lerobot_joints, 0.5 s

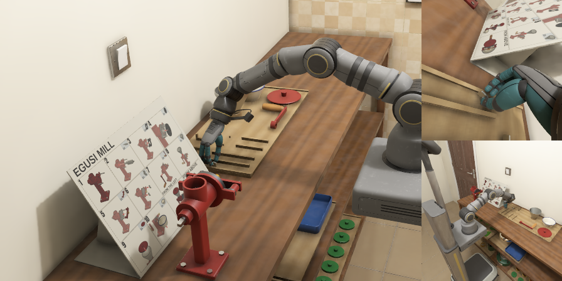R joints 3 61 -3 61 48 56 -100, 614 56 34, 0 0 -100, 38 93 0, 13, tips 13 27 105, 18 53 105, 3 54 105. Torso joints 537. Base. Camera -59 1409 909, 39 -79 -47, -91 -41 -8
{"j1.pos": 3.3, "j2.pos": 61.1, "j3.pos": -3.4, "j4.pos": 60.6, "j5.pos": 48.0, "j6.pos": 56.3, "j7.pos": -99.6, "grip.pos": 17, "thumb_x.pos": 12.5, "thumb_y.pos": 27.2, "thumb_z.pos": 104.7, "index_x.pos": 17.9, "index_y.pos": 52.8, "index_z.pos": 105.5, "middle_x.pos": 3.4, "middle_y.pos": 53.6, "middle_z.pos": 105.0, "t1.pos": 536.8, "forward.pos": 0.0, "left.pos": 0.0, "turn_left.pos": 0.0}

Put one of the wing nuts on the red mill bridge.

{"j1.pos": 3.5, "j2.pos": 61.8, "j3.pos": -3.3, "j4.pos": 59.2, "j5.pos": 47.4, "j6.pos": 57.8, "j7.pos": -100.3, "grip.pos": 0, "thumb_x.pos": 12.6, "thumb_y.pos": 36.4, "thumb_z.pos": 104.8, "index_x.pos": 17.9, "index_y.pos": 42.2, "index_z.pos": 105.7, "middle_x.pos": 3.4, "middle_y.pos": 44.2, "middle_z.pos": 105.1, "t1.pos": 536.9, "forward.pos": 0.0, "left.pos": -0.2, "turn_left.pos": 0.0}
